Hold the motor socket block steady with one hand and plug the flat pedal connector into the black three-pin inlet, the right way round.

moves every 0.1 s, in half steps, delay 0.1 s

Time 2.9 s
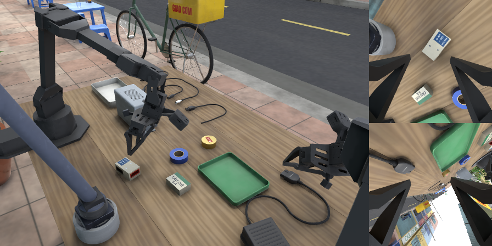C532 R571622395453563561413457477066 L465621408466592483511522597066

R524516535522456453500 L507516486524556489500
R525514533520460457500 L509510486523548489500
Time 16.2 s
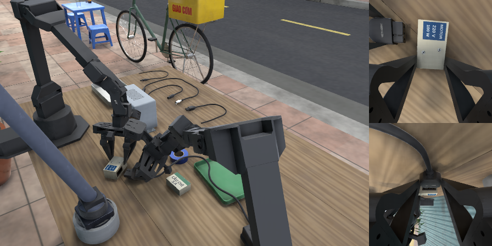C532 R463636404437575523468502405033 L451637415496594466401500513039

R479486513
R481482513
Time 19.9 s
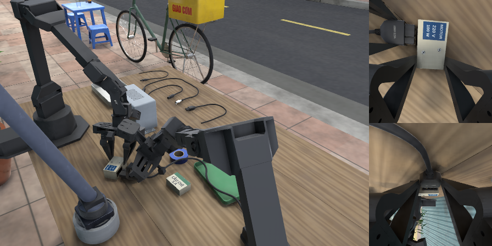C532 R460637405438575524465502406033 L451637415495594466401500513039

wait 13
R491482512504498504500
R489480514504496504500
R487480511
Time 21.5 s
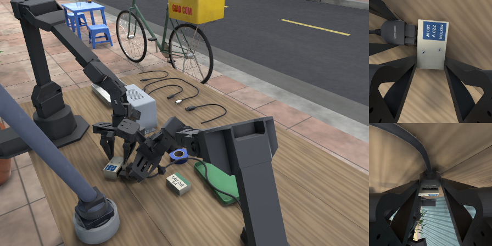C532 R460637405438575524466502406033 L451637415495594466401500513039

R485480511
R486482509
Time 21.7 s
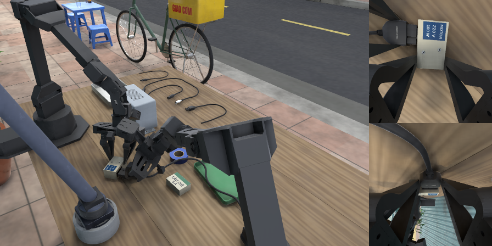C532 R459637405437574523467502406033 L451637415495594466401500513039

R482480507 L496508504
R478478505504498504500
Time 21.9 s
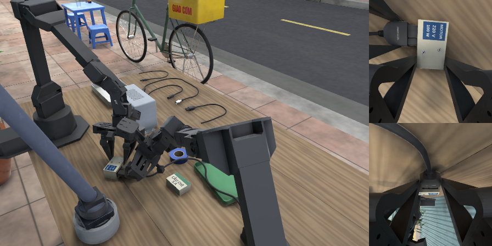C532 R459637405437574523467501406033 L451637415495594466401500513039

R472474505506498506500 L498508504502502500500
R466472501506494508500 L498506504
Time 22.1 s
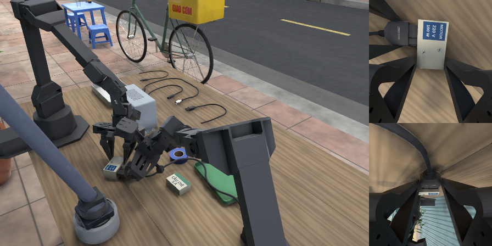C532 R459637405437574523467501406033 L451637415495594466401500513039

R460470494506492508500 L500506504502500500500
R462474492504492504500 L502504504
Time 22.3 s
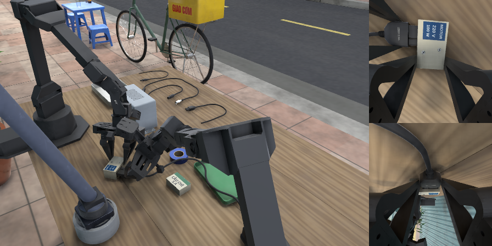C532 R459637406437574523467501406033 L451637415495594466401500513039

R466478491504492500500
R468480495504496500500
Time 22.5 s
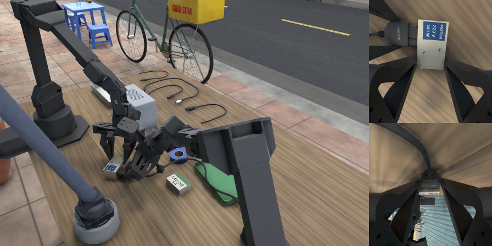C532 R459636406437574523467501406033 L451637415495594466401500513039

R466480499506500500500 L504504504
R462476498506498504500 L506504504502498498500
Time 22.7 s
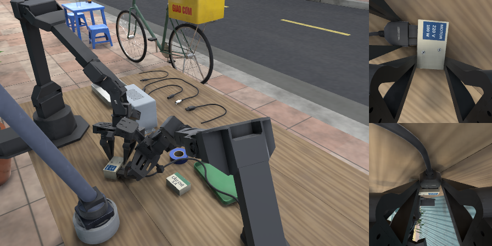C532 R458637406437575523467501406033 L451637415495594466401500513039

R456472494506494508500
R456470492
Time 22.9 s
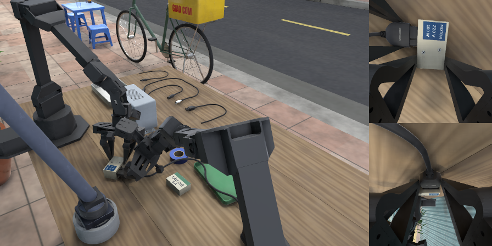C532 R458637406438574524466501406033 L451637415495594466401500513039

L508504504
hold
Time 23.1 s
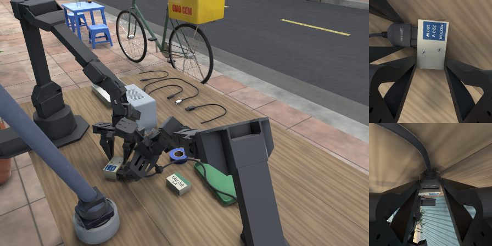C532 R458637406437574524466501406033 L451637415496594466401500513039

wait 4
R448468490506492508500 L512500505500496498500
R433464485506492510500 L518498505500494496500
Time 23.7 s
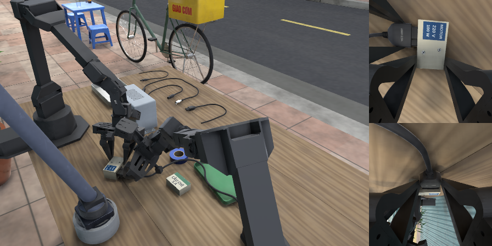C532 R458637406437574523466501406033 L451637415496594466401500513039

R409460474507490514500 L530492505498490494500
R397456468507486514500 L542486506498484490500
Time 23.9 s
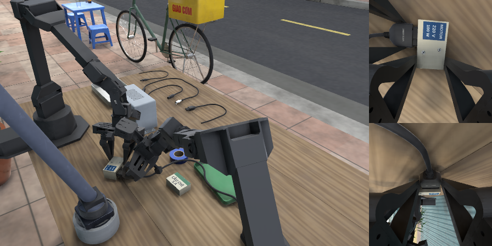C532 R457637406436573524465500406033 L451636415496594466401500514039

R399454464 L544486506
hold
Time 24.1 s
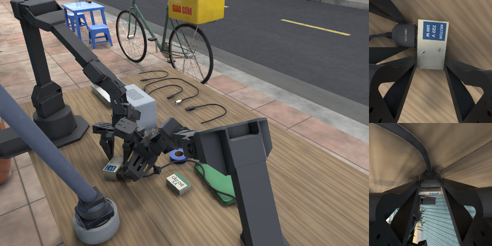C532 R456637406435572524466500406033 L451636415496594466401500514039

hold
R399450470507486512500 L548482502496482490500
R397444473509488514500 L550480500494482490500
R397442477 L548480498
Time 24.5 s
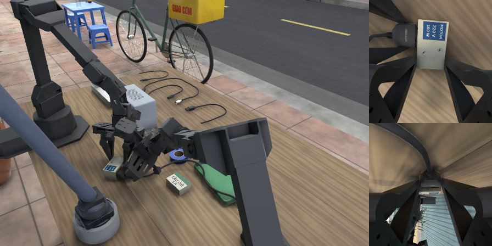C532 R456637406435572524465500406033 L451636415496594467401500514039

R397440481509490514500
R401440482 L546480498494482490500
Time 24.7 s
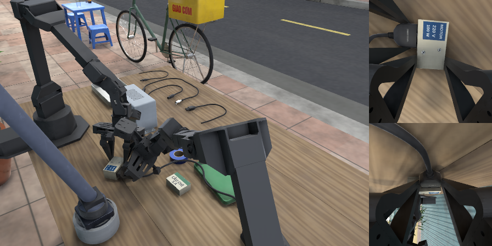C532 R456637406435572524465500406033 L451636415496594467401501514039

R401440484511490513500
R403440482511490513500 L546478496
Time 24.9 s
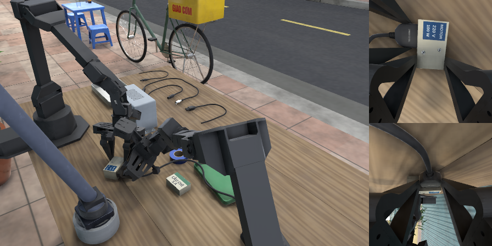C532 R455637407434571524465500406033 L451636415496594467401501514039

R403440482
hold
hold
R430450489510492510500 L530486497496486494500
R458458496508496506500 L516494501498492496500
R488468507506500504500 L504500502500496500500
R515476517504504502500 L496506504502498502500
R521478519504506500500 L494508506502500502500
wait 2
R507474514504504502513 L500498502500500500500
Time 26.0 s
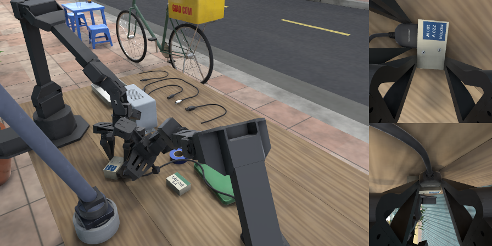C532 R456637407434571524465500406033 L451637415496594467401500514039

R498470510506502502500 L506488498498500496510
R506454504 L508486498498500496506
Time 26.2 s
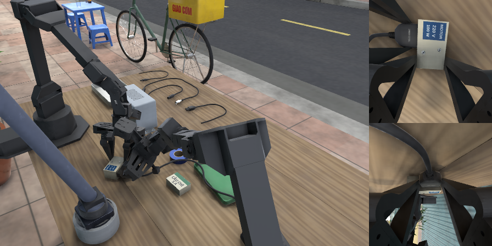C532 R456637407435572525464499407045 L451636415496594467401500514041

R512432493 L508486498498500496517
R525404481
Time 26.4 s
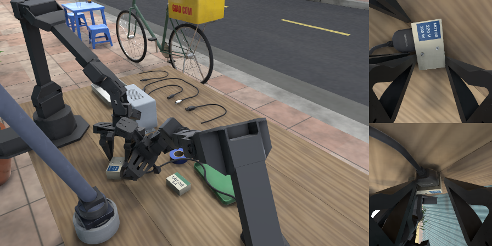C532 R457637407435572525464499407046 L451637415496594467401500514045

R533374475506500504520 L508482498498500496520
R537358468 L512466501498500494500
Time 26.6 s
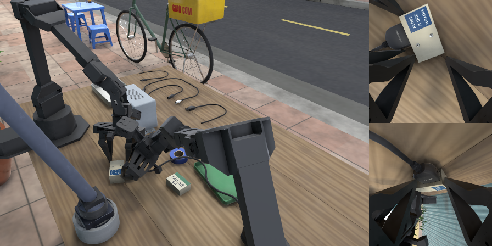C532 R458632404435572524464499407050 L451637415496594467401500514060

R534352459 L514446503
R530360459 L514420507
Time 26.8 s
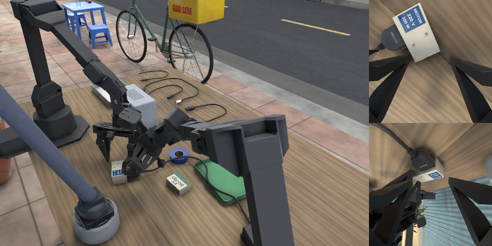C532 R461623402435572524464498407066 L451636416495594467401500514066

R524372461 L505406512
R523388467 L487402521
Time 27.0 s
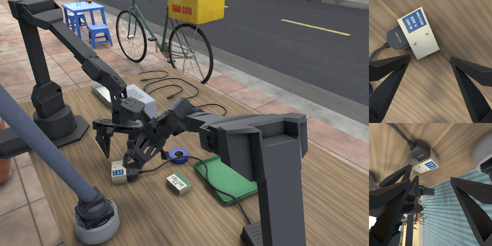C532 R464614398434571524464499407066 L451631417495594467401500514066

R521402475 L471404529498500496500
R517424485 L467402531
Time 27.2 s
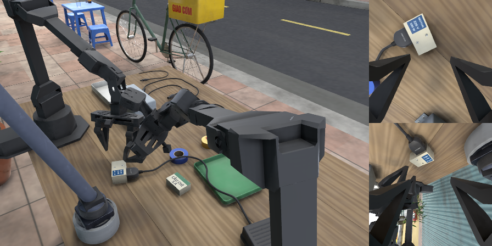C532 R465608396434571524464499407066 L450624418496594467401500514066

L467406529498500496500
L471414525
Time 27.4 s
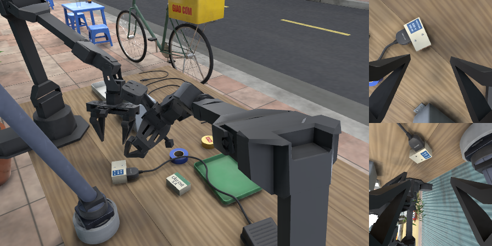C532 R466604394434571524464499407066 L446617421496594467401500514066

R502466498 L477422521
L485442513498498494500
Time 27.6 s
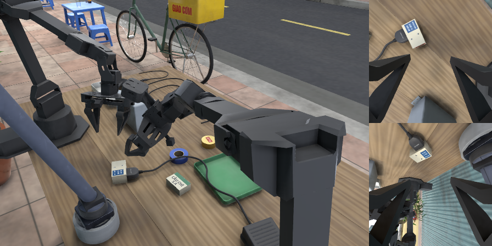C532 R467604394434572524464499407066 L443612423495594467401500514066

hold
hold
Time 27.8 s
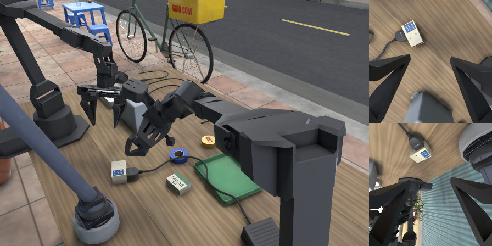C532 R467604394435572524464499407066 L442608424496594467401500514066

hold
hold
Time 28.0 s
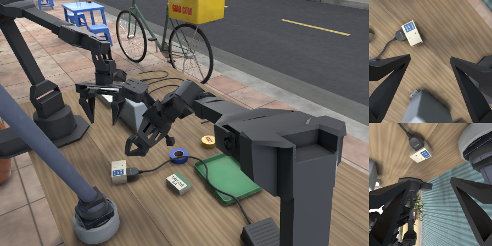C532 R467604394435572524464499407066 L442608425496594467401500514066

hold
hold
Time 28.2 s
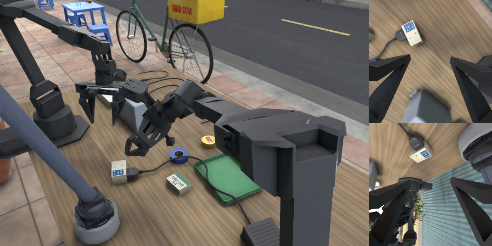C532 R467604394435572524464499407066 L442608425496594467401500514066

hold
hold
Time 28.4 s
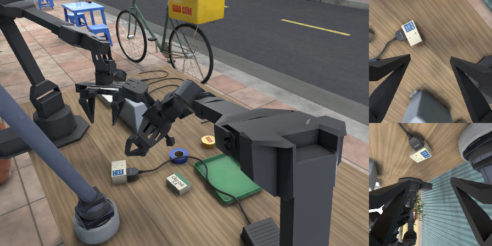C532 R467604394435572524464499407066 L442608425496594467401500514066

hold
hold
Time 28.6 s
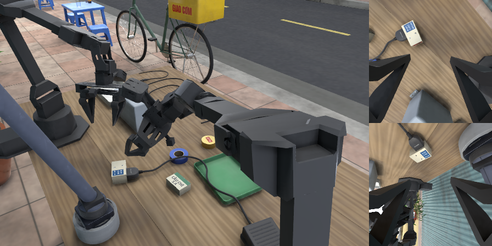C532 R467604394435572524464499407066 L442608425496594467401500514066

done
